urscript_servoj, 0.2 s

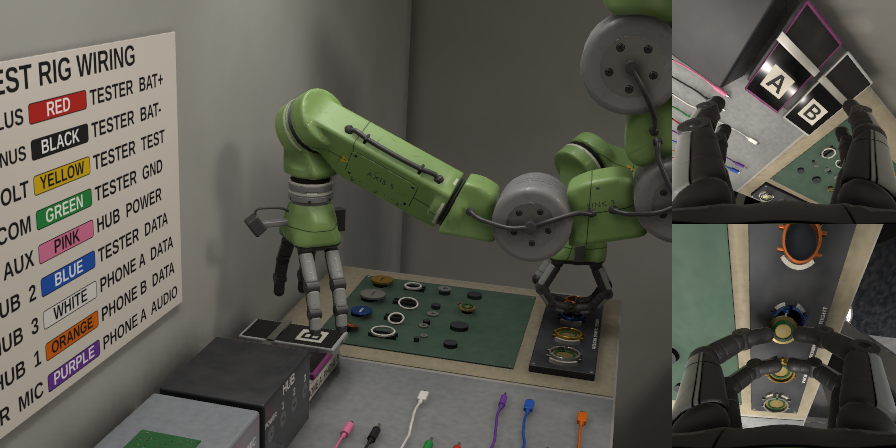R joints -30 -60 64 103 130 135 -50, 252 -91 838, 0 0 -100, -86 -51 0, 18, tips 18 -17 131, 18 17 132, -18 10 128, -18 -10 128. L joints 24 -24 87 52 116 153 -117, 434 357 933, 1 0 -100, 88 -48 1, 126, tips 18 74 147, 18 -74 147, -18 -74 147, -18 74 147. Torso joints 700. Base. Camera -363 1279 1412, 61 -74 -29, -77 -64 2
servoj([-0.5292, -1.0546, 1.1135, 1.7920, 2.2730, 2.3509, -0.8786]) # right
rq_move(219) # right
set_thumb([0.018, -0.017, 0.131]) # right
set_index([0.018, 0.017, 0.132]) # right
set_middle([-0.018, 0.010, 0.128]) # right
set_ring([-0.018, -0.010, 0.128]) # right
servoj([0.4186, -0.4265, 1.5171, 0.9129, 2.0259, 2.6655, -2.0365]) # left
rq_move(0) # left
set_thumb([0.018, 0.074, 0.147]) # left
set_index([0.018, -0.074, 0.147]) # left
set_middle([-0.018, -0.074, 0.147]) # left
set_ring([-0.018, 0.074, 0.147]) # left
set_torso([0.700])
set_base([0.000, 0.000, 0.0000])

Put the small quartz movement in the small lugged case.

servoj([-0.5148, -1.0622, 1.0867, 1.8083, 2.2940, 2.3182, -0.8885]) # right
rq_move(248) # right
set_thumb([0.018, -0.013, 0.129]) # right
set_index([0.018, 0.010, 0.129]) # right
set_middle([-0.018, 0.011, 0.128]) # right
set_ring([-0.018, -0.011, 0.128]) # right
servoj([0.4181, -0.4260, 1.5150, 0.9142, 2.0267, 2.6644, -2.0350]) # left
